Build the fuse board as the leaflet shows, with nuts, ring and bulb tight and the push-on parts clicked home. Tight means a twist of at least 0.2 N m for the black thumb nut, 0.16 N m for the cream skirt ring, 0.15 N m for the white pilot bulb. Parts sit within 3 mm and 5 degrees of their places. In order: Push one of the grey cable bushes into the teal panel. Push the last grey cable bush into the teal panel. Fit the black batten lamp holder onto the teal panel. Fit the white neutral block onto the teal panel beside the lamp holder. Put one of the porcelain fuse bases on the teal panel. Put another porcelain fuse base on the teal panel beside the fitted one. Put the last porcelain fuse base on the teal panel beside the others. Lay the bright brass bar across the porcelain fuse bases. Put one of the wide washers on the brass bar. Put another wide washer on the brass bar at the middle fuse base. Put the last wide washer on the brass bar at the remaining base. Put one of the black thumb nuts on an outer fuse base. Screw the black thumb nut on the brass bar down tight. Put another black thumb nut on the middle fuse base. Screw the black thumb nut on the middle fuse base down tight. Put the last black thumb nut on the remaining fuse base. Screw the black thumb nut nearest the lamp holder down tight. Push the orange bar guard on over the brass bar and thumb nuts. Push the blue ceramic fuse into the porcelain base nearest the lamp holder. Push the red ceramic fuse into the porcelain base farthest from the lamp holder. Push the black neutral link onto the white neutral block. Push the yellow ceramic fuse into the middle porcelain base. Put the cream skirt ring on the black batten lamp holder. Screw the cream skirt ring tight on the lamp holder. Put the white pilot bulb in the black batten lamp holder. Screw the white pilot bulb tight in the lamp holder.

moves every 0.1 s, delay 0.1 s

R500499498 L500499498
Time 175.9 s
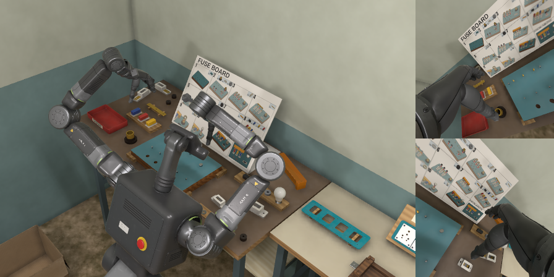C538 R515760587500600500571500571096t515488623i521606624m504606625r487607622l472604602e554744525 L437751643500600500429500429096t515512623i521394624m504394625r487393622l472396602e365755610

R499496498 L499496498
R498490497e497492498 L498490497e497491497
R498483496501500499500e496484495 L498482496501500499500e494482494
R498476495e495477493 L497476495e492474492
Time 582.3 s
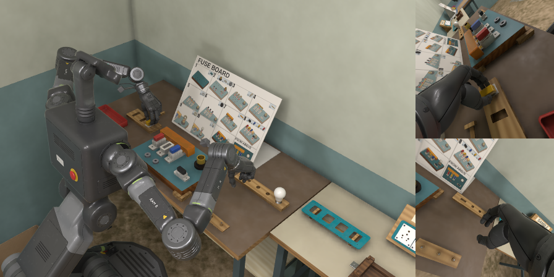C538 R531777542499600500575500567028t515525625i524568625m507568625r490541566l479539559e485752457 L438810679500600500433500574019t515471624i524437625m507438626r490460566l478461560e352737689

Lt500494499i499502500m500504499
L499500501t501484496i499505498m500508497r500499498l501499498
L499494501t502477492i498509496m500511495r500500497
L499483500t502478493i498510496m499512495r500500497l501500497e498492499
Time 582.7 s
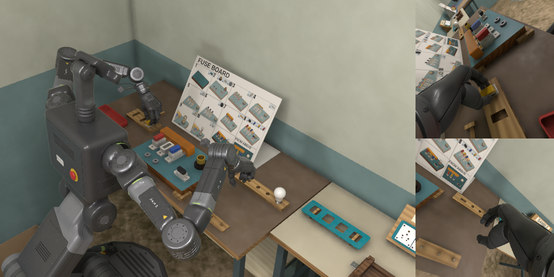C538 R531777542499600500575500567028t515525625i524568625m507568625r490541566l479539559e485752457 L438810679500600500433500574017t515471624i524439626m506439626r490460566l478461560e352737689

L501472497t502478493i498511496m499513495r500500497l500500498e498488498
L503465490r500500497l500500498e497484498
L508464480r500500497l501500498
L513468469m499512494r500500497l501499498
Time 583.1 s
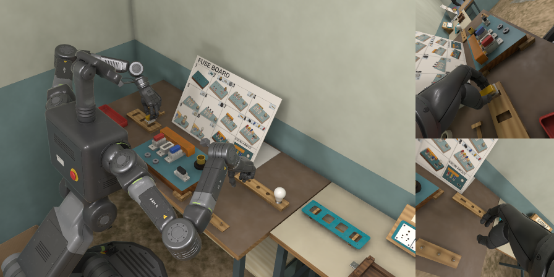C538 R531776543500600500575500567028t515525625i524568625m507568625r490541566l479539559e485752457 L439800677500600500433500574015t515469624i523439625m506440626r490460561l479460556e351733688

L517473460
L520477454r500499497l500500498e520480498
L521481451e526478497
L521482450t502478492l500500498e528478496
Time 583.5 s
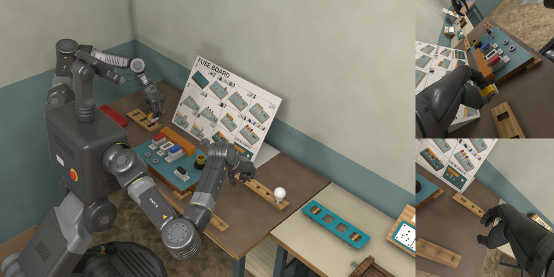C538 R531777543499600500575501567028t515525625i524568625m507568625r490541566l479539559e485752457 L445788662500600500433500574015t515469624i523439625m506440626r490459558l479460554e356726687

L521483450e529479495
R499499500 L521483450r499499499l500499499e533477492
L520488452e535479490
L519495455e536480488
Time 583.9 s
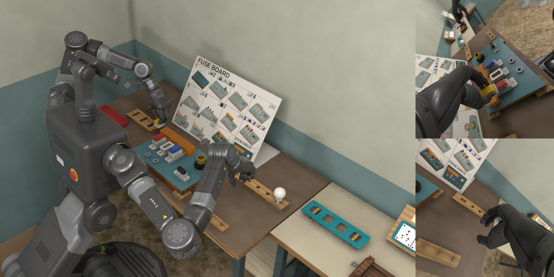C538 R531777542499600500575500567028t515525625i524568625m507568625r490541566l479539559e485752457 L453783643500600500433499574015t515469624i523439625m506440626r490459557l479460552e369716685

L515507464r500498499l500499499
L510520477
L504526488
L500523496
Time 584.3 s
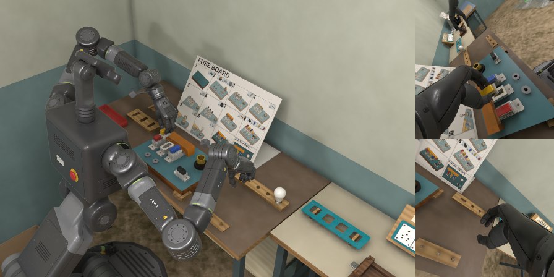C538 R531777542499600500575500567028t515525625i524568625m507568625r490541566l479539559e484752457 L461784625500600501433499574015t515469624i523439625m506440626r490457556l478458551e382711681

L499515500
L499507501
hold
hold
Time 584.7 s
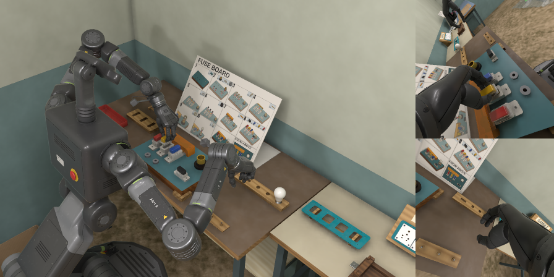C538 R531777542499600500575500567028t515525625i524568625m507568625r490541566l479539559e484752457 L461791624500600500433500574015t515469624i523439625m506440626r490457555l478458551e385713681

hold
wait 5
L500500500500501500500
L500502500500502500500
L500505500500502500500e503501500
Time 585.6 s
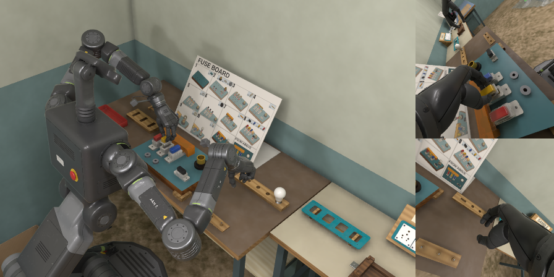C538 R531777542499600500575500567028t515525625i524568625m507568625r490541566l479539559e484752457 L461792624500600500433500574015t515469624i523439625m506440626r490457555l478458551e385714681

L499505500
L499505500500501500500
L499505500
L499505500
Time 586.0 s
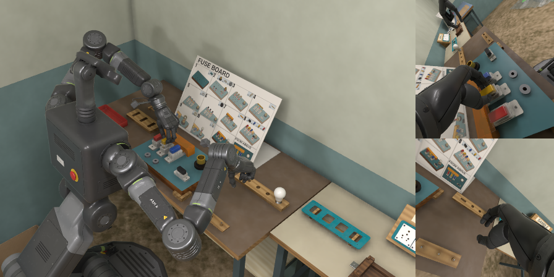C538 R531777542499600500575500567028t515525625i524568625m507568625r490541566l479539559e485752457 L461794624500600500435500576015t515469624i523439625m506440626r490457555l478458551e386714681

L499505501
L499505500
L499505500
L499505500t501479492m500512494
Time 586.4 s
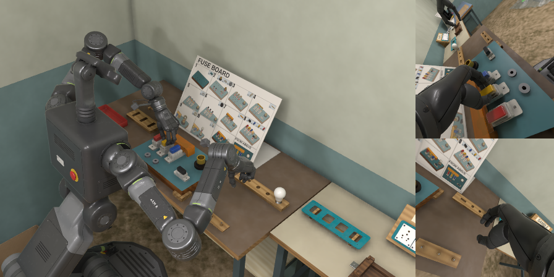C538 R531777542499600500575500567028t515525625i524568625m507568625r490541566l479539559e485752457 L461796624500600500435500576015t515469624i523439625m506440625r490457555l478458551e387716681

L499505501
L499504501
hold
hold
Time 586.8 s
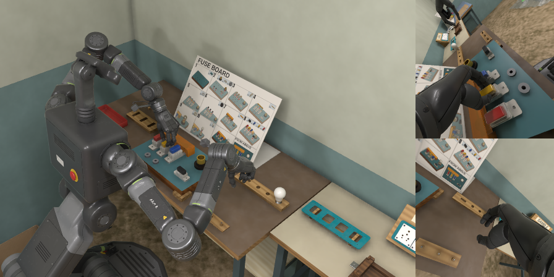C538 R531777542499600500575500567028t515525625i524568625m507568625r490541566l479539559e484752457 L461798624500600500435500576014t515469624i523439625m507440625r490456555l478458551e388716681

L499500501
L499498501
L499498501
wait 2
L499498501
L499497501
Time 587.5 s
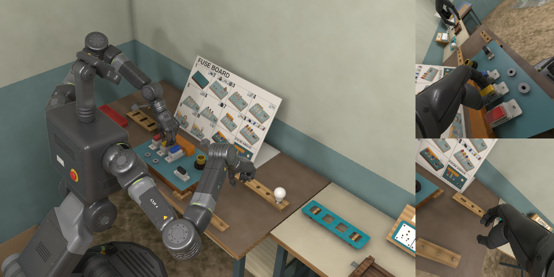C538 R531777542499600500575500567028t515525625i524568625m507568625r490541566l479539559e485752457 L461797624500600500435500576015t515469624i523439625m507440625r490457555l478458551e388716681

hold
hold
L499499500
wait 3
L499498501500501500500t500487497i499506498m499508497
Lt500498500i500501500m500501500
L499497501t500501500i500499500m500499500
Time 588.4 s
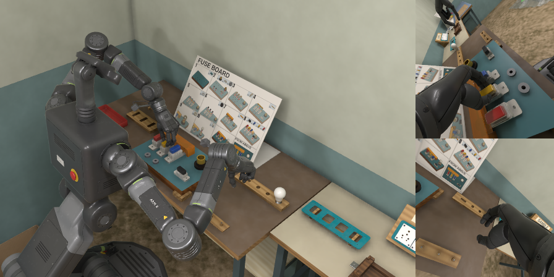C538 R531777542499600500575500567028t515525625i524568625m507568625r490541566l479539559e485752457 L461797624500600500435500576015t515469624i523439625m506439626r490457555l478458551e388716681

L499498501500499500500t500501500i500499500m500499500
Lt500502499i500498499m500499499
Lt500502499m500498499
Lt500505500i500494500m500492499r500502502l500501502
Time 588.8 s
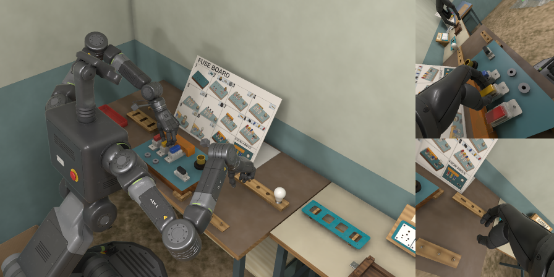C538 R531777542499600500575500567028t515525625i524568625m507568625r490541566l479539559e485752457 L461797624500600500435500576020t515471624i523436625m507437626r490457555l478458551e388716681

Lt500504501m500493500r500501504l500501503
Lm500496500r500502507l501502506
L499494500l501501504
L499483500r500500504l500500503
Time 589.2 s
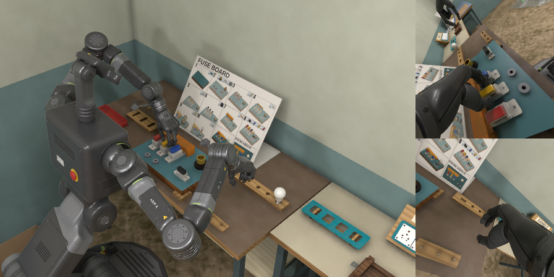C538 R531777542499600500575500567028t515525625i524568625m507568625r490541566l479539559e485752457 L461797624500600500435499576030t515476624i524431625m507430625r490459561l478460555e388716681

L499476504500498499500r500500502l500500502
L497475510500495499500r500500502
L495480522500490500500t500505500i500494500m500495500e478489500
L493486535499484500500t500511500i500489500m500489500r500500502l500500501e471489500
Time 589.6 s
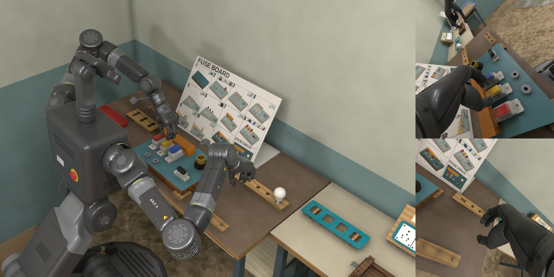C538 R531777542499600500575500567028t515525625i524568625m507568625r490541566l479539559e485752457 L461788627501600500431500572031t515476624i524430625m507430625r490459564l478460558e383713682

L491494546499478500500t500516500i500485500m500485500r500501501e466492501
L490499553500475500500i500489500r500501501e464504505
L489503556500474500500l501501501e463514508
L489505556500473501500e465522509
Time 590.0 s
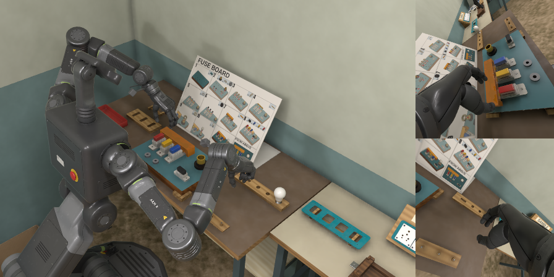C538 R531777542499600500575500567028t515525625i524568625m507568625r490541566l479539559e485752457 L458786646500600500412501548062t515491624i524415626m507415625r490460566l478460559e370711683

L489504555500473501500e468526508
L490504556501473500500e470525506
L490504557501473500500e477516502
L489504556501473500500e481515501
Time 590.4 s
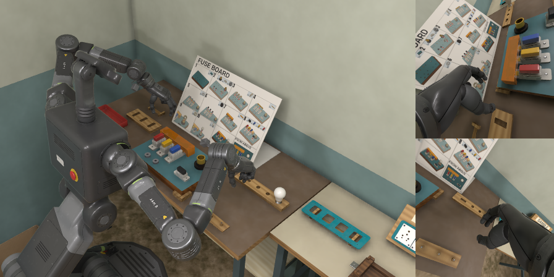C538 R531777542499600500575500567028t515525625i524568625m507568625r490541566l479539559e484752457 L454788669500600499401500511064t515493624i524414625m507414625r490460566l479461560e356722686

L491503555501474500500e486513501
L493503555500475500500
L499504556500477500500
L507503555501480500500
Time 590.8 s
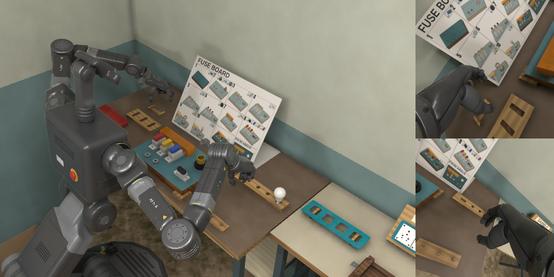C538 R531777542499600500575500567028t515525625i524568625m507568625r490541566l479539559e484752457 L451790692500600499403500474064t515493624i524414625m507414625r490460566l479461560e350727687

L517502552501485500500
L525501549501490500500e536498504
L533501545501494500500e544498503
L538500541501497500500
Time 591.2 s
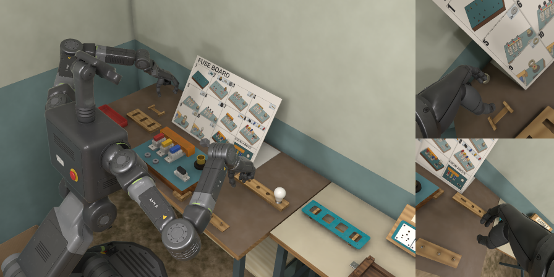C538 R531777542499600500575500567028t515525625i524568625m507568625r490541566l479539559e484752457 L457791711500600499410500456064t515493624i524414625m507414625r490460566l479461560e359727688

L539504537
L537512533
L530522527
L520530517
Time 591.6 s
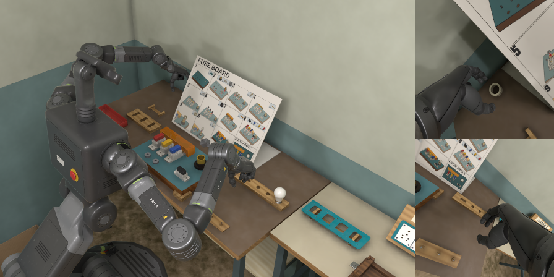C538 R531777542499600500575500567028t515525625i524568625m507568625r490541566l479539559e484752457 L474795728499600499411499454064t515493624i524414625m507414625r490460566l479461560e379732688

L511531509
L505525502
L501515500e504506499
Lm499499500
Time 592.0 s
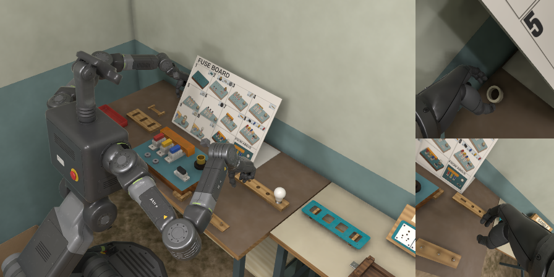C538 R531777542499600500575501567028t515525625i524568625m507568625r490541566l479539559e484752457 L478806731500600500411500454063t515493624i524414625m507415625r490460566l479461560e388741687

L500501500
Lm500499500
hold
hold
Lm500498500
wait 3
L499508498
